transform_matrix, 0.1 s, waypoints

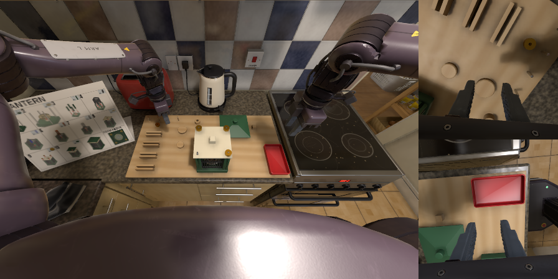R 434 -298 224, 0 0 -100, -100 0 0, 34. L 559 201 136, -1 0 -100, 92 40 -1, 38. Base. Head 0 57. Camera 126 -1 629, 54 0 -84, 0 -100 0
right matrix: 0.004 -1.000 -0.002 0.434 -1.000 -0.004 0.002 -0.298 -0.002 0.002 -1.000 0.224; gripper: 0.034
left matrix: -0.401 0.916 -0.010 0.559 0.916 0.401 -0.002 0.201 0.003 -0.010 -1.000 0.136; gripper: 0.038
base: 0.000 0.000 0.000
head: 0.001 0.999

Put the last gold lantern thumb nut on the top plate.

left matrix: -0.786 0.618 -0.007 0.588 0.618 0.786 -0.003 0.251 0.004 -0.007 -1.000 0.104
base: 0.000 0.001 0.000
head: 0.004 0.998
